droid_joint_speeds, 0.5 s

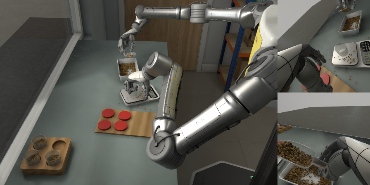R joints 59 46 -49 47 119 -64 -21, 765 -297 106, -29 54 -79, 88 47 0, 15, tips 16 35 134, 27 66 135, 8 66 135, -11 47 60. L joints 38 30 -52 126 20 -96 59, 558 62 123, 0 0 -100, -97 23 0, 66, tips 12 -10 134, 26 -92 136, 7 -92 135, -11 -44 71. Torso joints 726. Base. Camera 210 950 863, 29 -74 -61, -93 -36 0

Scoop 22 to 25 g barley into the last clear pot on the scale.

[0.00, 0.07, -0.08, 0.16, -0.08, 0.12, 0.17, 1.00, 0.000, 0.000, -0.002, 0.000, 0.000, 0.000, 0.000, 0.000, 0.000, 0.000, 0.000, 0.000, 0.00, 0.00, 0.00, 0.00, 0.00, 0.00, 0.00, 0.36, 0.000, 0.000, 0.000, 0.000, 0.000, 0.000, 0.000, 0.000, 0.000, 0.000, 0.000, 0.000, 0.000, 0.000, 0.000, 0.000]
